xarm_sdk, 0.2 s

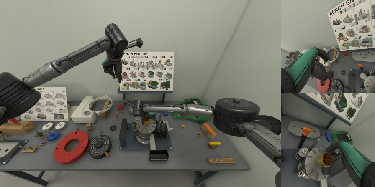R 493 -38 198, -1 -1 -100, 82 -57 0, 59, tips 15 10 124, 24 83 125, 7 83 126, -10 40 63, -22 39 57. L 545 124 472, 1 0 -100, -83 -56 -1, 41, tips 15 -19 124, 24 -75 125, 6 -75 125, -10 -40 66, -22 -39 59. Base. Head 0 35. Camera 95 0 701, 80 0 -59, 0 -100 0
right.set_servo_cartesian([492.6, -37.6, 197.8, -179.9, 0.5, 55.1])
right.set_gripper_position(521)
right.move_thumb(15.4, 9.6, 124.4)
right.move_index(23.7, 83.4, 125.2)
right.move_middle(6.7, 83.4, 125.5)
right.move_ring(-10.3, 40.4, 63.1)
right.move_little(-21.8, 38.7, 57.2)
left.set_servo_cartesian([544.9, 123.6, 471.6, -179.4, -0.6, -56.1])
left.set_gripper_position(361)
left.move_thumb(15.3, -19.2, 124.5)
left.move_index(23.6, -74.9, 125.3)
left.move_middle(6.4, -74.9, 125.0)
left.move_ring(-9.8, -39.9, 66.0)
left.move_little(-21.5, -39.4, 59.2)
base.move(0.0, 0.0, 0.0)
head.move(0.1, 35.5)

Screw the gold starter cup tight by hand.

right.set_servo_cartesian([491.9, -36.4, 197.4, -179.7, 0.0, 81.1])
right.set_gripper_position(522)
right.move_thumb(15.5, 9.7, 124.4)
right.move_index(23.7, 83.6, 125.2)
right.move_middle(6.6, 84.3, 125.5)
right.move_ring(-10.3, 40.4, 65.1)
right.move_little(-21.4, 39.1, 58.3)
left.set_servo_cartesian([545.1, 123.8, 471.5, -179.4, -0.6, -56.1])
left.set_gripper_position(363)
left.move_thumb(15.4, -19.2, 124.5)
left.move_index(23.6, -74.7, 125.2)
left.move_middle(6.4, -74.7, 124.9)
left.move_ring(-9.8, -39.9, 66.1)
left.move_little(-21.1, -39.2, 59.3)
base.move(0.0, 0.1, 0.0)
